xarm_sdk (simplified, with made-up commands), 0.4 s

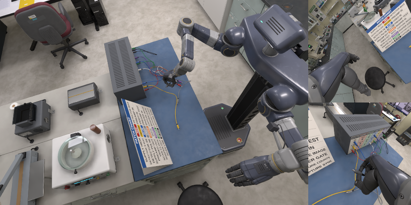R 497 -158 1045, 15 25 -96, 51 -85 -14, 0, tips 19 35 106, 19 56 107, 6 45 63, -10 43 56, -22 42 50. L 377 432 1260, 0 0 -100, -100 0 0, 96, tips 15 12 123, 21 -106 124, 4 -106 125, -13 -107 122, -28 -104 102. Base. Camera 640 438 1994, -2 -47 -88, -96 26 -12
right.set_servo_cartesian([497.0, -158.2, 1044.5, -171.5, -14.6, 28.9])
right.set_gripper_position(0)
right.move_thumb(18.6, 35.3, 105.6)
right.move_index(18.7, 55.7, 107.3)
right.move_middle(6.4, 44.6, 62.9)
right.move_ring(-10.5, 43.0, 56.0)
right.move_little(-22.0, 42.0, 50.4)
left.set_servo_cartesian([376.6, 432.5, 1260.4, 179.9, -0.1, -90.0])
left.set_gripper_position(850)
left.move_thumb(15.0, 12.0, 123.1)
left.move_index(21.1, -105.7, 124.2)
left.move_middle(4.0, -106.2, 125.3)
left.move_ring(-12.5, -106.9, 121.5)
left.move_little(-28.1, -104.4, 102.2)
base.move(0.0, 0.0, 0.0)

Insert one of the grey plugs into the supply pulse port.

right.set_servo_cartesian([537.4, -265.2, 1010.4, -168.7, -14.7, 5.6])
right.move_thumb(20.2, 52.1, 96.0)
right.move_index(21.7, 40.6, 97.6)
right.move_ring(-10.7, 43.3, 55.9)
right.move_little(-21.6, 42.0, 50.3)
left.set_servo_cartesian([376.7, 432.2, 1260.4, 179.9, 0.0, -90.0])
base.move(0.0, -0.1, 0.0)
